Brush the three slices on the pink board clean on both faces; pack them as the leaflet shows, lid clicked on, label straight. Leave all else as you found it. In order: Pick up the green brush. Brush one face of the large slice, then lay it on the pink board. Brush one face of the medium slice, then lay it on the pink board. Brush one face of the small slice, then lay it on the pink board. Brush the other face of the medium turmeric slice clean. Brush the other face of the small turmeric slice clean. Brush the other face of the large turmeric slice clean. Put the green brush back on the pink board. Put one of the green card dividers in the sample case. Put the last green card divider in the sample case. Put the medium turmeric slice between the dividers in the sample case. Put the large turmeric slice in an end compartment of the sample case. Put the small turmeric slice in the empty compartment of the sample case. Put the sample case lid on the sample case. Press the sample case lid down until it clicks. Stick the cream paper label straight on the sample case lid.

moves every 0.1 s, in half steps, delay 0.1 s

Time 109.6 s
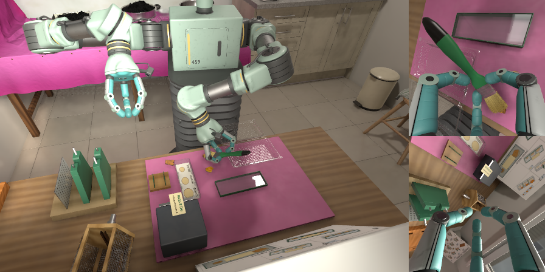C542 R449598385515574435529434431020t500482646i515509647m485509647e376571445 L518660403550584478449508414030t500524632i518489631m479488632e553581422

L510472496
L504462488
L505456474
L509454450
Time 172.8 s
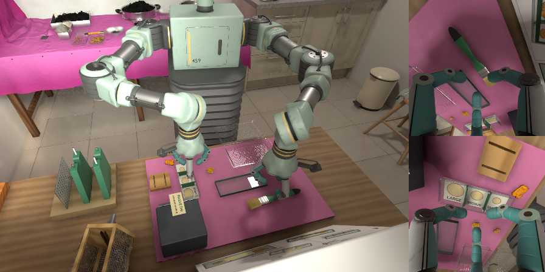C542 R491652385500600500504500600041t500471634i525514633m475514633e426588411 L552650364502600502521502402042t500529633i524485632m475485632e583585426

R547484527500542500500t500500499
R548486529500540500500
R547492527500540500500
R545498527500536500500
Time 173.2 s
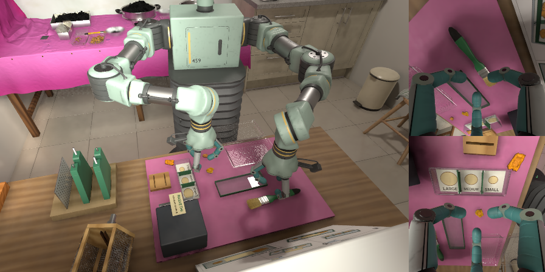C542 R499650389500600500529500596042t500471633i525514633m475514633e433589409 L552650364502600502521502402042t500529633i524485632m475485632e583585426

R533512519498528501500
R520520513498518501500
R509518506
hold
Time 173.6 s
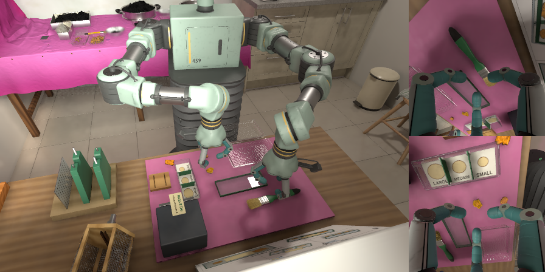C542 R505652392499600500544500590042t500471633i525514633m475514633e437592409 L552650364502600502521502402042t500529633i524485632m475485632e583585426

hold
hold
R498524504
R495552503501498497500
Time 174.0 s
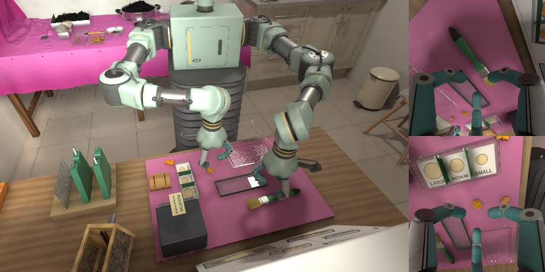C542 R505654392500600500544501590042t500471633i525514633m475514633e437592409 L552650364502600502521502402042t500529633i524485632m475485632e583585426

R496572505
R497568502
R499552503500500500500
R501536502
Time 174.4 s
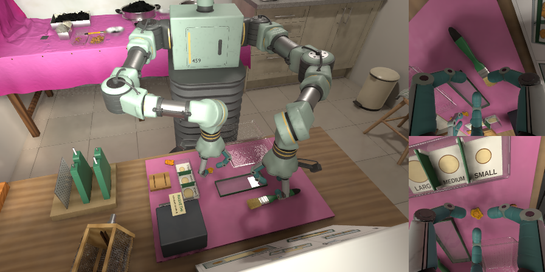C542 R505666393501600500544499590042t500471633i525514633m475514633e436601410 L552650364502600502521502402042t500529633i524485632m475485632e583585426

R499518503
hold
hold
hold
hold
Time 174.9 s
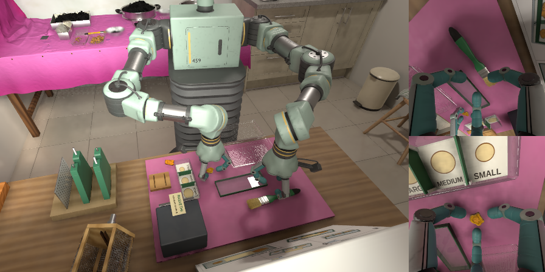C542 R505668393500600500544500590042t500471633i525515632m475514632e437602410 L552650364502600502521502402042t500529633i524485632m475485632e583585426

Rt500506500i496498500m504498500
hold
hold
Rt500503500i496498500m504498500
Rt500503500i496498500m504498500
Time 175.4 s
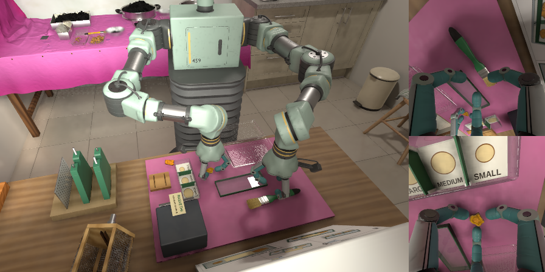C542 R505668393500600500544500590033t500476633i521513632m479512632e437602410 L552650364502600502521502402042t500529633i524485632m475485632e583585426

Ri496498500m504498500
Rt500503500i496497500m504497500
Rt500503500i496497500m504497500
Rt500503500i496497500m504497500
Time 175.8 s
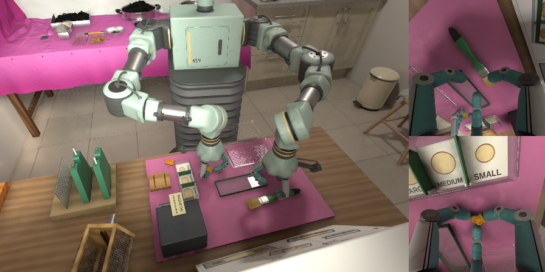C542 R505668393500600500544500590024t500479633i517510632m483510633e437602410 L552650364502600502521502402042t500529633i524485632m475485632e583585426

Rt500504500i496498500m504498500
Rt500504500i500501500m500501500
Rt500500499i499500499m502500499
Rt500501498i496498497m504498497
Rt500501498i494496497m506497497
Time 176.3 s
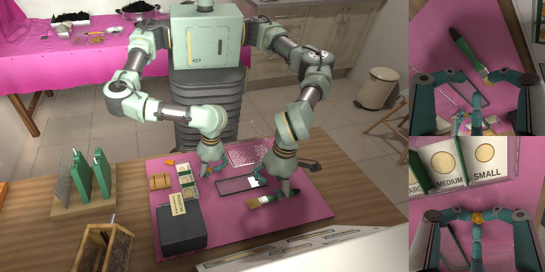C542 R505668393500600500544499590021t500482632i516509633m484509633e437602410 L552650364502600502521502402042t500529633i524485632m475485632e583585426

R501486502t500502499i494497497
R498462501
R482438490500504500500m504498498
R451424474500512500500
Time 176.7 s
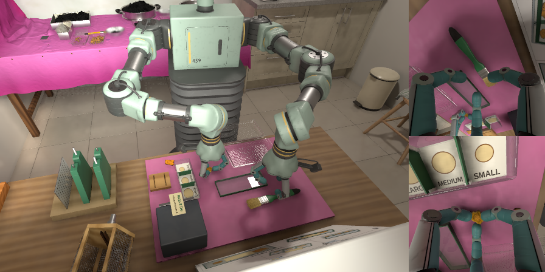C542 R505665393500600500544500590018t500481632i515508632m487508632e436599410 L552650364502600502521502402042t500529633i524485632m475485632e583585426

R420428458500520500500
R400440449500526500500
R407464452500524500500
R431494465498518501500
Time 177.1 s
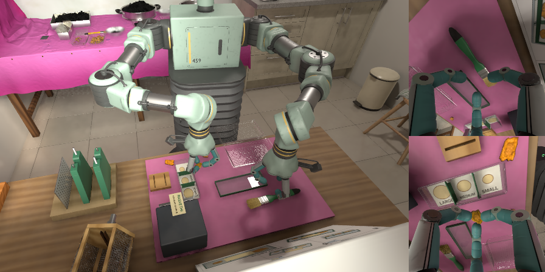C542 R491654385500600500554499584018t500481632i514508632m486507632e424592411 L552650365502600502521502402042t500529633i524485632m475485632e583585426

R462510481
R485512495
hold
hold
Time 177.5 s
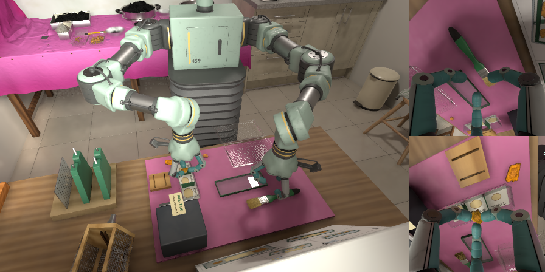C542 R485655381500600500559500581018t500482632i514508632m486507632e421592412 L552650364502600502521502402042t500529633i524485632m475485632e583585426

Ri497497498m502499499
hold
R503506501
R507520500
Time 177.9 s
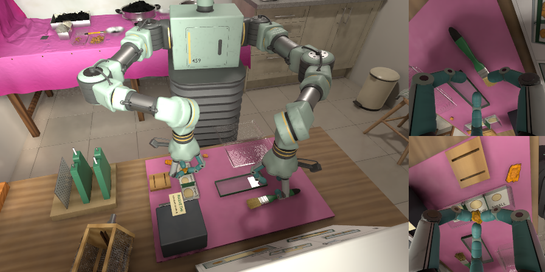C542 R484655381500600500559500581017t500481632i514508632m487507632e421593412 L552650364502600502521502402042t500529633i524485632m475485632e583585426

R507532500
R506534501
R501524502
R501512502
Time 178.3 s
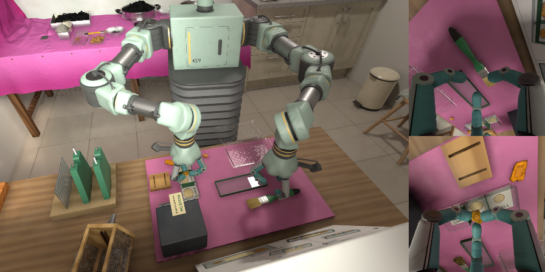C542 R486660381500600500559500581017t500481632i514508632m487507632e422596412 L552650364502600502521502402042t500529633i524485632m475485632e583585426

hold
hold
Rt500503498
hold
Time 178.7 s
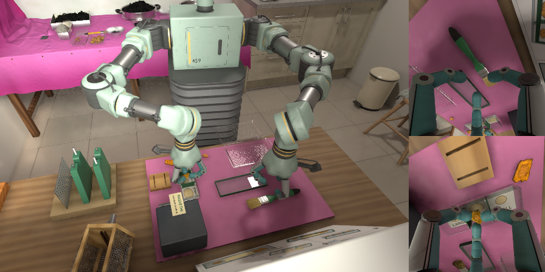C542 R486661381500600500559500581017t500481632i514508632m487507632e422597412 L552650364502600502521502402042t500529633i524485632m475485632e583585426

Rt500502499i498498499m501499500
Rt500500501i500499500m500499500
R499496503t500498500i501501500m499501500
Rt500497500i503502500m497502500
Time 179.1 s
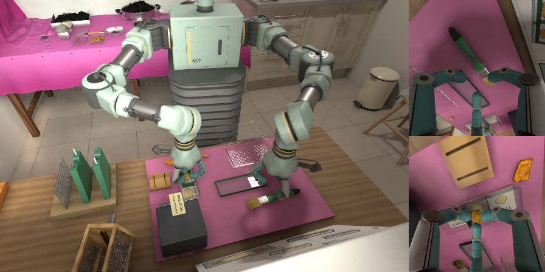C542 R486661381500600500559500581018t500481633i515507632m486507632e422597412 L552650364502600502521502402042t500529633i524485632m475485632e583585426

Rt500495500i504503500m496503500
Rt500491500i508505500m491505500
Rt500490500i510506500m489507500
hold
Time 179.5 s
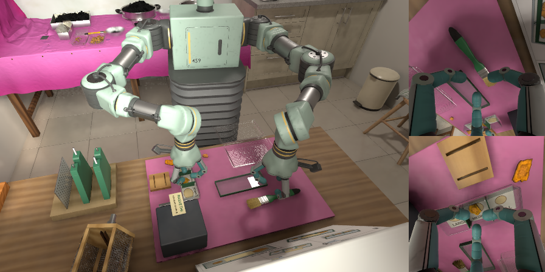C542 R486661381500600500559500581031t500474633i520511632m481511632e422597412 L552650364502600502521502402042t500529633i524485632m475485632e583585426

hold
hold
Ri501501500
hold
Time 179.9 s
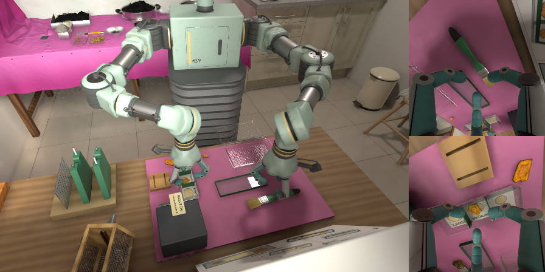C542 R486661381500600500559500581046t500469632i527515632m474515632e422597412 L552650364502600502521502402042t500529633i524485632m475485632e583585426

R499484503
R499460506
R494444513500492500500
R484444527500478500500
R475458539501464502500
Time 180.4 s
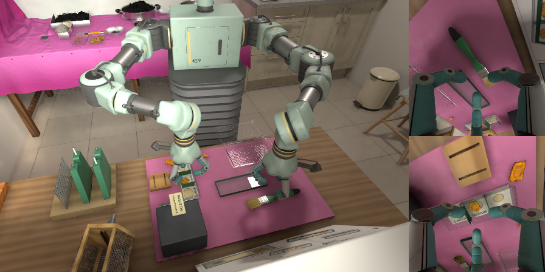C542 R485655382500600500557500582046t500469632i527515632m473515632e421592412 L552650364502600502521502402042t500529633i524485632m475485632e583585426

R469470545500458500500
R468478548502456499500
R468482548502458499500
R468486548500458500500
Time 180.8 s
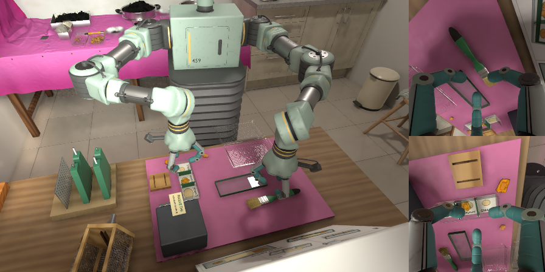C542 R480650389500600500535500594046t500469632i527515632m473515632e413588415 L552650364502600502521502402042t500529633i524485632m475485632e583585426

R470490547500458500500
R470494547500456500500
R470498547501458502500
R474508542501462502500
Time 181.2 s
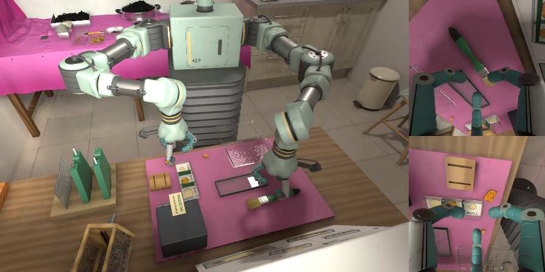C542 R474649397500600500510500600046t500469632i527515632m473515632e406586418 L552650364502600502521502402042t500529633i524485632m475485632e583585426

R481522530500474500500
R488526519500484500500
hold
hold
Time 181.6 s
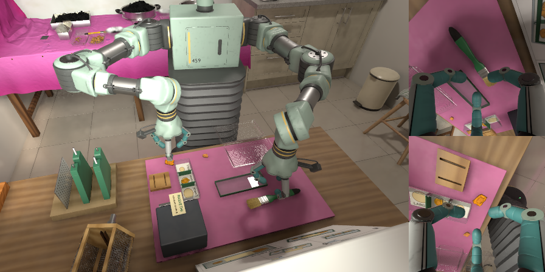C542 R471653402500600500494500600046t500469632i527515632m473515632e403588420 L552650364502600502521502402042t500529633i524485632m475485632e583585426

hold
hold
R497510502500492500500
R494524501500482500500
R487544501500474500500
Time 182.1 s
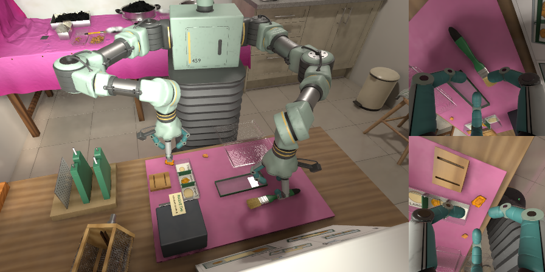C542 R470654402500600500491500600046t500469632i527515632m473515632e403588420 L552650365502600502521502402042t500529633i524485632m475485632e583585426

R487552501500472500500
R489556502500478500500
R497550502
R499540503
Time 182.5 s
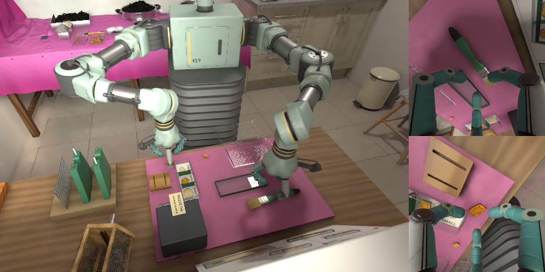C542 R468663402500600500476500597046t500469632i527515632m473515632e402593420 L551650364502600502521502402042t500529633i524485632m475485632e583585426

R501528502
R501516502
hold
hold
